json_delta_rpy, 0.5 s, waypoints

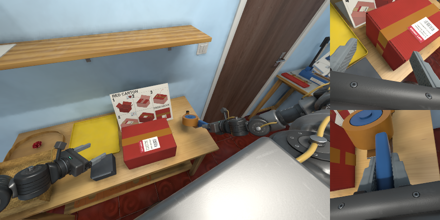R 393 -468 189, 68 13 -72, -5 -97 -23, 22. L 483 131 278, 45 -68 -58, -83 -56 0, 90. Base. Head -28 48. Camera 119 -37 824, 59 -31 -74, -47 -88 0

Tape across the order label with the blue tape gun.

{"right": {"position": {"x": 15.4, "y": -23.5, "z": -80.9}, "rotation": {"roll": -10.1, "pitch": -18.8, "yaw": -5.1}, "grip": 0.00}, "left": {"position": {"x": 0.7, "y": -0.1, "z": -1.0}, "rotation": {"roll": -0.2, "pitch": -0.3, "yaw": -0.1}}, "base": {"forward": -0.1, "left": 0.0, "turn_left": 0.0}}
